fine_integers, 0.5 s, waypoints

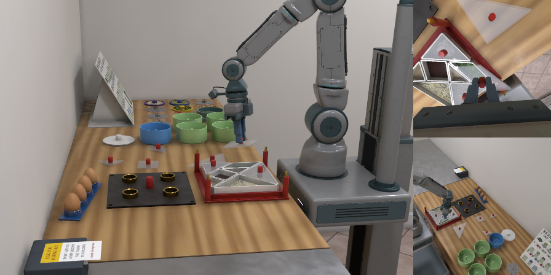R 311 -73 119, -11 8 -99, -60 -80 1, 14. Base. Camera 672 1470 609, -15 -94 -30, -99 15 2
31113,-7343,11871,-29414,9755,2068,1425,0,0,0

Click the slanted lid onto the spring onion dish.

31405,-4115,8061,-28460,11842,1980,0,-5,1,-1
